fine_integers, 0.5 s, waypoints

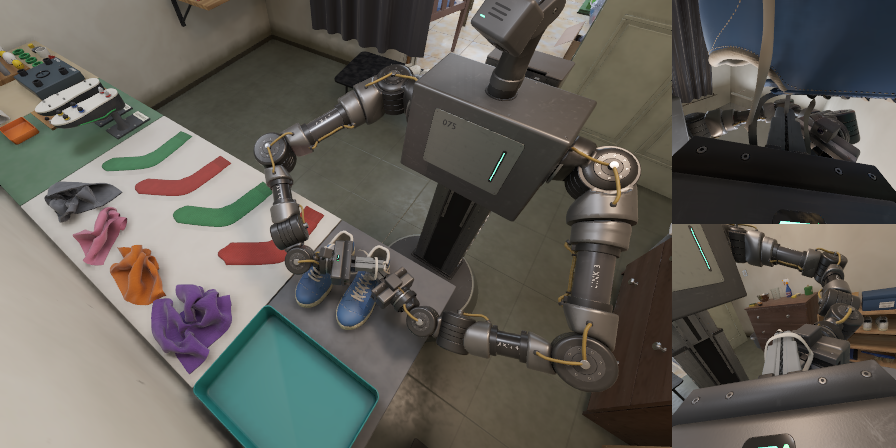R 434 -30 183, -56 83 0, 83 56 0, 1. L 422 -71 131, -21 -98 0, 98 -21 0, 2. Base. Camera 767 147 920, -41 -39 -83, -65 76 -4
43406,-2993,18268,-7612,-14305,-7618,132,42196,-7105,13104,13636,11036,-13576,157,0,0,0

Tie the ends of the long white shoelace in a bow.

43238,-3139,17947,-8438,-15604,-7189,42,42192,-7099,13097,13637,11035,-13577,4,2,-1,1
